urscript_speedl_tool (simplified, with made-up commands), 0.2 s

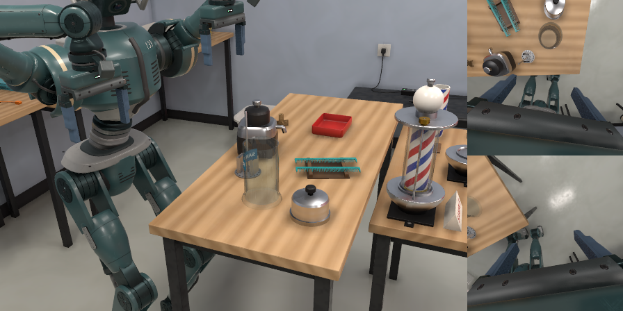R -283 337 864, 0 100 0, -64 0 -77, 110. L -34 266 1129, 0 100 0, -64 0 -77, 110. Base. Camera 644, -2 43 90, 100 4 0

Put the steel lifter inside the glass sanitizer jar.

right: speedl(in_tool([0.000, 0.000, 0.000, 0.00, 0.00, 0.00]), a=5)
right: rq_move(0)
left: speedl(in_tool([0.000, 0.000, 0.000, 0.00, 0.00, 0.00]), a=5)
left: rq_move(0)
set_base([0.063, 0.017, -0.36])
